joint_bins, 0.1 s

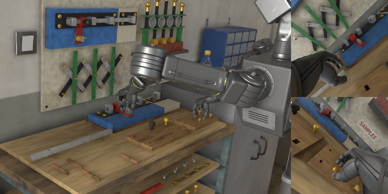R joints 100 50 -128 138 29 -71 106, 420 -156 59, 4 0 -100, 100 0 4, 25, tips 12 21 105, 20 58 105, 5 58 105, -8 34 55, -18 33 50. L joints 113 52 -124 115 58 -55 76, 541 209 136, 0 -1 -100, -100 0 0, 27, tips 13 -20 104, 20 -59 105, 6 -59 105, -8 -33 55, -18 -33 50. Torso joints 703. Base. Camera -391 1265 636, 60 -74 -30, -76 -64 9

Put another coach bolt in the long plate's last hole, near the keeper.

128 128 128 128 128 128 128 49 128 129 128 128 127 128 128 127 128 128 128 128 128 128 128 128 128 128 128 128 128 128 85 128 128 128 128 128 128 128 128 128 128 128 128 128 128 128 128 128 128 128
